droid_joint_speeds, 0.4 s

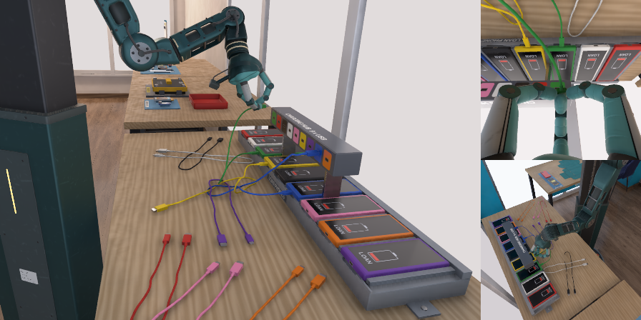R joints 51 17 98 -37 -111 -56, 309 -402 183, 24 -42 -88, 97 4 25, 7, tips 0 -16 137, 16 9 137, 1 -1 131. Torso joints 824. Base. Camera -693 -624 412, 90 25 -36, 28 -96 4

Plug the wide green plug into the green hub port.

[0.10, 0.37, -0.51, 0.02, -0.07, -0.08, 1.00, 0.000, 0.000, 0.000, 0.000, 0.000, 0.000, 0.000, 0.000, 0.000, 0.000, 0.000, 0.000, 0.000]
